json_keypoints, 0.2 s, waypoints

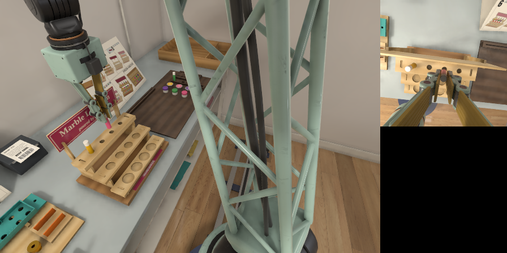R 617 93 1026, 1 -2 -100, 49 -87 2, 14. Base. Head -38 44. Camera 45 160 1443, 57 -44 -70, -61 -79 0
{"arm": {"points": [615.4, 95.8, 1145.9, 608.4, 108.3, 1025.6, 625.3, 78.3, 1026.4]}, "base": [0.0, 0.0, 0.000], "head": [-0.661, 0.769]}

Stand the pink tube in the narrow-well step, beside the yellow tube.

{"arm": {"points": [598.9, 127.6, 1138.6, 594.0, 136.3, 1018.6, 603.9, 118.9, 1018.6]}}
